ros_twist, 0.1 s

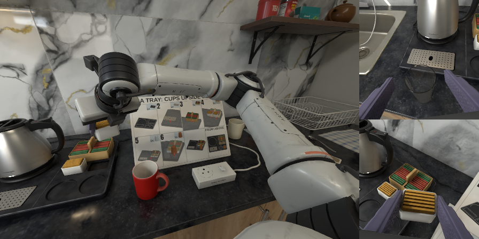R 574 -182 214, 77 -4 -64, -5 -100 1, 64. L 582 186 132, 75 -15 -65, -20 -98 0, 98. Base. Head -46 24. Camera 134 -67 407, 63 -66 -41, -72 -69 0

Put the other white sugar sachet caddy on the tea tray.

right_twist: {linear: {x: 0.032, y: 0.112, z: -0.144}, angular: {x: -0.05, y: 0.02, z: -0.71}}
right_gripper: {position: 0.054}
left_twist: {linear: {x: 0.000, y: 0.000, z: 0.000}, angular: {x: 0.00, y: 0.00, z: 0.00}}
left_gripper: {position: 0.098}
cmd_vel: {linear: {x: 0.000, y: 0.000}, angular: {z: 0.00}}
head: {pan: 0.00, tilt: 0.00}
